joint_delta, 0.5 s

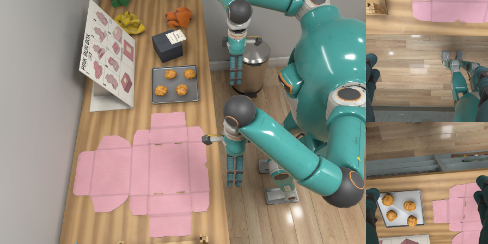R joints 113 38 -53 104 107 -109 6, 372 -1 257, 0 0 -100, 0 100 0, 126, tips 0 -75 146, 12 74 147, -12 74 147. L joints 99 94 -50 99 -70 115 -54, 417 386 299, 0 0 -100, 0 -100 0, 126, tips 0 75 145, 12 -74 147, -12 -74 147. Torso joints 448. Base. Camera 514 785 1115, 4 -54 -84, -100 1 -5

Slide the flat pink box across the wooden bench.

R502499500500501500501500 L500502500501501500499500 B490541514
